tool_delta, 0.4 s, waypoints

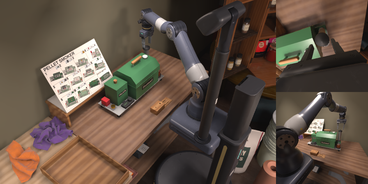R 49 996 1639, 0 100 0, 62 0 79, 61. Base. Camera 1278, -1 66 75, 100 1 0

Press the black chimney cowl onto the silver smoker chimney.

R447479442501499500548 B500500500
